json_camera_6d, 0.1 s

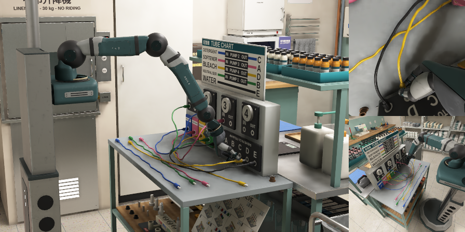R 265 186 2132, 79 55 -28, -20 65 74, 3, tips 16 34 125, 16 59 126, 7 45 62. Camera 707, 0 -98 -22
{"arm": {"position": [0.265, 0.186, 2.132], "rotation": [-0.585, 0.524, -0.619, -0.197, 0.649, 0.735], "gripper": 0.003, "thumb": [0.016, 0.034, 0.125], "index": [0.016, 0.059, 0.126], "middle": [0.007, 0.045, 0.062]}}

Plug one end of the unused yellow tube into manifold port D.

{"arm": {"position": [0.265, 0.186, 2.132], "rotation": [-0.573, 0.523, -0.631, -0.201, 0.656, 0.727], "gripper": 0.000, "thumb": [0.016, 0.048, 0.120], "index": [0.018, 0.045, 0.121], "middle": [0.007, 0.045, 0.063]}}
